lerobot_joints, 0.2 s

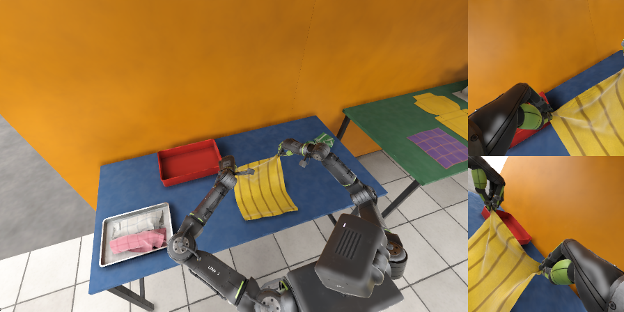R joints 67 33 -40 91 56 -62 11, 641 -124 1050, 37 24 -90, 77 45 44, 0, tips 13 46 123, 21 50 126, 3 51 128, -12 47 122, -28 49 109. L joints 99 44 -90 95 57 -47 63, 638 131 1044, 33 -28 -90, -93 9 -37, 0, tips 14 -43 124, 22 -49 125, 6 -47 125, -12 -47 122, -28 -50 109. Torso joints 355. Base. Camera -31 335 1909, 64 -20 -74, -31 -95 -2
{"right_j1.pos": 66.8, "right_j2.pos": 32.8, "right_j3.pos": -40.0, "right_j4.pos": 90.8, "right_j5.pos": 56.1, "right_j6.pos": -62.3, "right_j7.pos": 10.8, "right_grip.pos": 0, "right_thumb_x.pos": 12.7, "right_thumb_y.pos": 46.5, "right_thumb_z.pos": 123.0, "right_index_x.pos": 21.1, "right_index_y.pos": 50.2, "right_index_z.pos": 125.6, "right_middle_x.pos": 2.6, "right_middle_y.pos": 50.6, "right_middle_z.pos": 127.5, "right_ring_x.pos": -12.2, "right_ring_y.pos": 47.3, "right_ring_z.pos": 121.9, "right_little_x.pos": -28.0, "right_little_y.pos": 48.6, "right_little_z.pos": 109.5, "left_j1.pos": 98.9, "left_j2.pos": 43.9, "left_j3.pos": -90.2, "left_j4.pos": 95.0, "left_j5.pos": 56.9, "left_j6.pos": -47.3, "left_j7.pos": 62.5, "left_grip.pos": 0, "left_thumb_x.pos": 14.2, "left_thumb_y.pos": -42.5, "left_thumb_z.pos": 124.3, "left_index_x.pos": 21.8, "left_index_y.pos": -49.1, "left_index_z.pos": 125.3, "left_middle_x.pos": 5.7, "left_middle_y.pos": -47.0, "left_middle_z.pos": 125.3, "left_ring_x.pos": -12.2, "left_ring_y.pos": -47.0, "left_ring_z.pos": 121.6, "left_little_x.pos": -28.0, "left_little_y.pos": -49.5, "left_little_z.pos": 109.0, "t1.pos": 354.6, "forward.pos": 0.0, "left.pos": 0.0, "turn_left.pos": 0.0}

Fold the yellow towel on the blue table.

{"right_j1.pos": 66.7, "right_j2.pos": 31.5, "right_j3.pos": -41.8, "right_j4.pos": 86.4, "right_j5.pos": 55.2, "right_j6.pos": -58.9, "right_j7.pos": 9.6, "right_grip.pos": 0, "right_thumb_x.pos": 20.0, "right_thumb_y.pos": 77.1, "right_thumb_z.pos": 105.3, "right_index_x.pos": 18.2, "right_index_y.pos": 29.2, "right_index_z.pos": 115.8, "right_middle_x.pos": 4.8, "right_middle_y.pos": 37.2, "right_middle_z.pos": 119.7, "right_ring_x.pos": -12.2, "right_ring_y.pos": 47.3, "right_ring_z.pos": 121.9, "right_little_x.pos": -28.0, "right_little_y.pos": 48.5, "right_little_z.pos": 109.5, "left_j1.pos": 97.4, "left_j2.pos": 41.7, "left_j3.pos": -91.9, "left_j4.pos": 90.9, "left_j5.pos": 54.2, "left_j6.pos": -43.9, "left_j7.pos": 62.2, "left_grip.pos": 0, "left_thumb_x.pos": 20.1, "left_thumb_y.pos": -77.0, "left_thumb_z.pos": 105.3, "left_index_x.pos": 18.5, "left_index_y.pos": -28.9, "left_index_z.pos": 115.7, "left_middle_x.pos": 5.4, "left_middle_y.pos": -36.5, "left_middle_z.pos": 119.8, "left_ring_x.pos": -12.2, "left_ring_y.pos": -47.0, "left_ring_z.pos": 121.6, "left_little_x.pos": -27.9, "left_little_y.pos": -49.5, "left_little_z.pos": 109.0, "t1.pos": 354.5, "forward.pos": 0.0, "left.pos": 0.2, "turn_left.pos": 0.0}
